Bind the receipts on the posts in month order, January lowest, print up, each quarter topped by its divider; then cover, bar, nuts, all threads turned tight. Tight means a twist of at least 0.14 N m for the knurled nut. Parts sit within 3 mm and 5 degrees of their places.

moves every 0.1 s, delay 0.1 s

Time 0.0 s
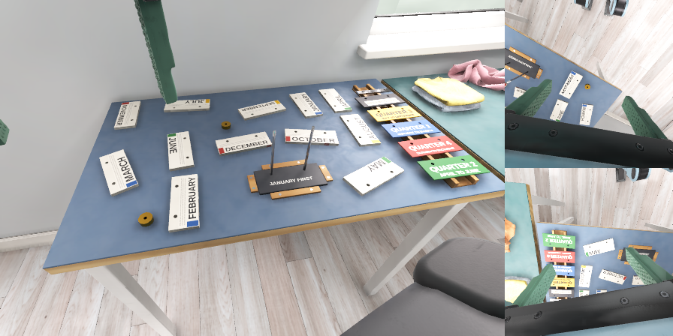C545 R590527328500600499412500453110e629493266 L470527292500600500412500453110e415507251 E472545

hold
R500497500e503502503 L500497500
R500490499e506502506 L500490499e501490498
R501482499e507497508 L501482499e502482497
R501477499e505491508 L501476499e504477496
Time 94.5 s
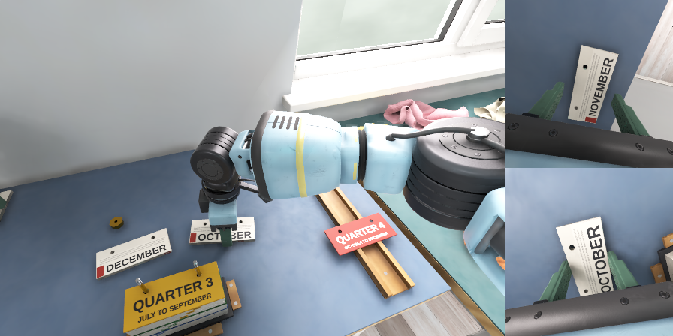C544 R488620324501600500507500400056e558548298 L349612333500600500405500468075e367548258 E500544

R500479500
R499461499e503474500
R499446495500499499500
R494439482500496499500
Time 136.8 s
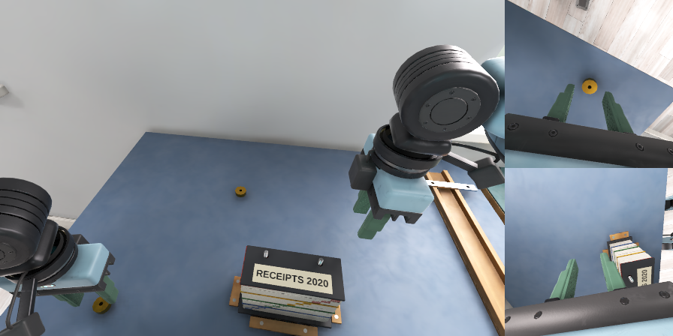C544 R548584307499600499485499401036e619528276 L437609286500600500400500493045e366551256 E500544

R559516536e519512482
R559517536501501499500e515510485
R559517536e511510489
R558516536e506508493
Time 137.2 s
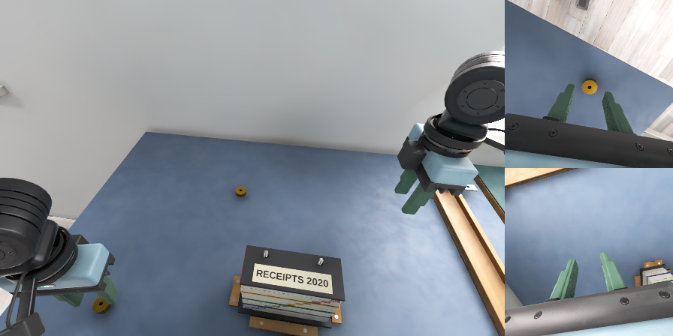C544 R574591322500600499484499401036e628534267 L437609286500600500400500493045e366550256 E500544

R558517536e502508498
R558517537e497508504
R557518536e492508510
R553520534
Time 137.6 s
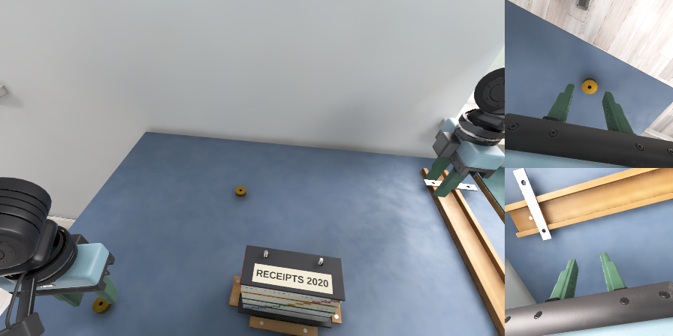C544 R600598338500600499484499401036e629538267 L437608286500600500400500493045e366550256 E500544

R547522530
R531517521
R515510512
R505504506
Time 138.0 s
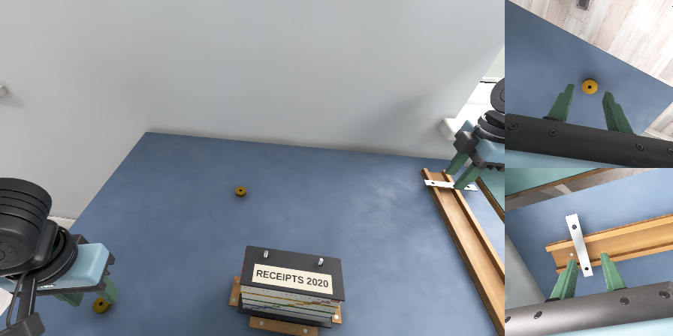C544 R620607350500600499484499401036e623543273 L437609286500600500400500493045e366550256 E500544

hold
R499500501501501500500
hold
hold
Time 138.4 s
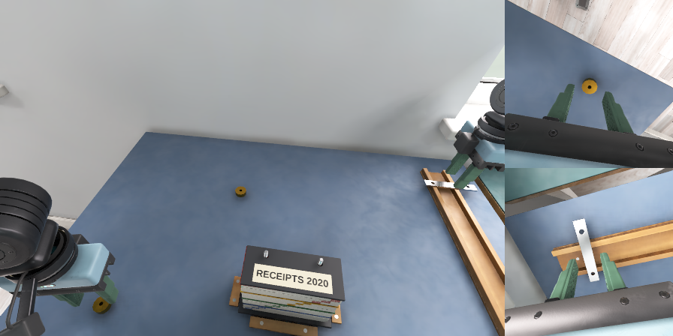C544 R622608351500600500484500401036e622544274 L437609286500600500400500493045e366550256 E500544

R498505501
R497510502
R497512501
R499511500
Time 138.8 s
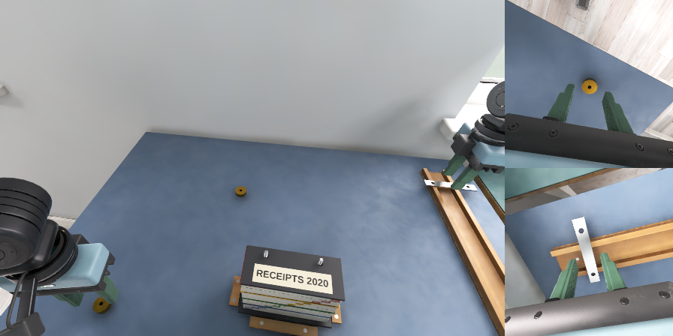C544 R621610352500600500483500401036e621545275 L437609286500600500400500493045e366550256 E500544

R500508500
R500504501
R499502500
hold
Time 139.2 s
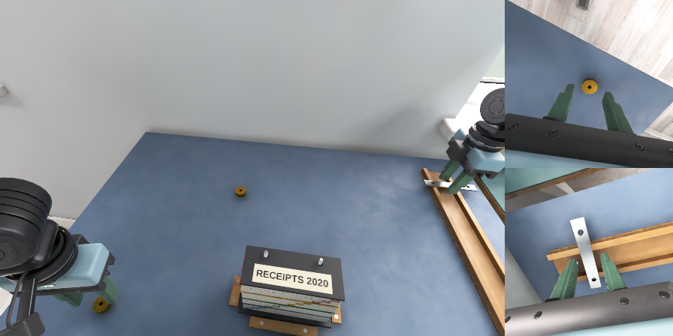C544 R621613352500600500483500401036e621546275 L437609286500600500400500493045e366550256 E500544

hold
R500500500500500500475
hold
hold
